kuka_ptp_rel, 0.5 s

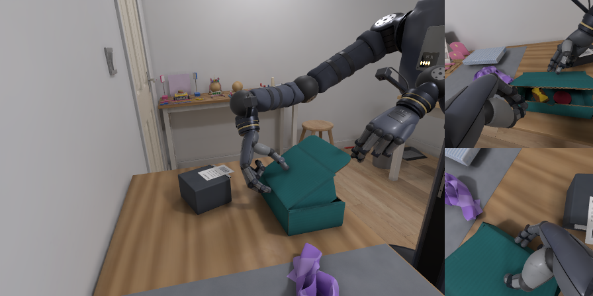R joints 58 10 -50 53 74 -80 36, 597 3 87, -61 49 -62, 78 23 -59, 60, tips 15 9 124, 24 84 125, 7 84 125, -10 40 66, -21 39 60. L joints 25 28 -56 142 -8 -107 91, 414 80 149, 29 -30 -91, -88 -45 -13, 0, tips 15 -44 123, 24 -51 125, 6 -51 125, -10 -40 61, -21 -40 56. Torso joints 713. Base. Camera 858 549 413, -21 -91 -37, -97 25 -7

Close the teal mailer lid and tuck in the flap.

R: PTP_REL {A1 -0.07, A2 0.08, A3 0.00, A4 0.21, A5 -0.02, A6 0.01, A7 0.09}
R: GRIP(56.2)
L: PTP_REL {A1 25.39, A2 -5.64, A3 -7.53, A4 -9.39, A5 34.04, A6 -7.68, A7 -7.51}
L: SET_thumb({thumb_x 0.0, thumb_y 1.3, thumb_z 0.4})
L: SET_index({index_x 0.5, index_y -1.0, index_z 0.9})
L: SET_middle({middle_x -0.1, middle_y -1.0, middle_z 1.2})
L: SET_ring({ring_x 0.0, ring_y -1.0, ring_z -0.8})
L: SET_little({little_x -0.5, little_y -1.3, little_z -1.6})
